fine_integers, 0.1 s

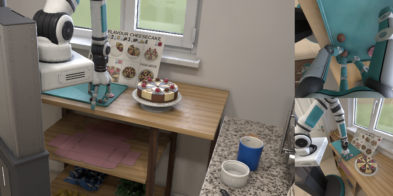R 360 180 23, 0 0 -100, 87 -50 0, 17, tips 0 -15 147, 108 -35 133, 10 14 146, -10 14 147, -107 -35 134. Base. Camera -438 -1146 727, 58 71 -41, 79 -61 6
35982,17956,2259,-27174,-15738,-20,1672,0,-1511,14686,10764,-3486,13324,1009,1410,14639,-964,1356,14679,-10719,-3478,13352,0,0,0

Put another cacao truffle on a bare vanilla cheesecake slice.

35970,17955,2271,-27173,-15738,-23,173,0,-1131,14524,10364,-3386,13624,868,1234,14496,-814,1074,14557,-10419,-3378,13652,-26,3,1
